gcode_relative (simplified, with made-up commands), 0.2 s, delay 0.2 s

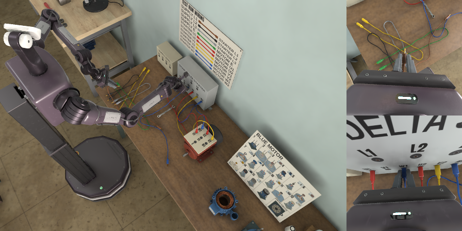R 745 -233 83, 59 -5 -81, -9 -100 0, 11. L 380 49 155, 44 -35 -83, -62 -78 0, 11. Base. Camera 17 -936 1520, 32 37 -87, 75 -66 0

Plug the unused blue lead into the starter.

T1 G91 G1 X0.0 Y0.0 Z0.0 A0.0 B0.0 C0.0 S24.0
T2 G91 G1 X0.0 Y0.0 Z0.0 A0.0 B0.0 C0.0 S0.5
